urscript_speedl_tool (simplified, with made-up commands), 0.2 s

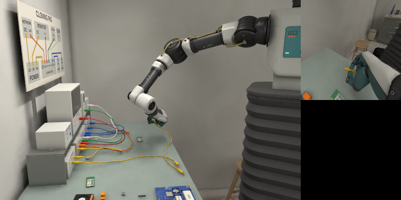R 21 385 1214, -25 80 54, 91 0 42, 0, tips 18 35 106, 19 55 108, 7 45 62, -10 43 56, -22 42 51. Base. Camera 470, 0 21 98, 100 0 0

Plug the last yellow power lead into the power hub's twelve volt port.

speedl(in_tool([0.000, -0.001, 0.003, 0.00, 0.00, 0.00]), a=5)
rq_move(255)
set_thumb([0.000, 0.000, 0.000])
set_index([0.000, 0.000, 0.000])
set_middle([0.000, 0.000, 0.000])
set_ring([0.000, 0.000, 0.000])
set_little([0.000, 0.000, 0.000])
set_base([0.030, -0.074, 0.50])
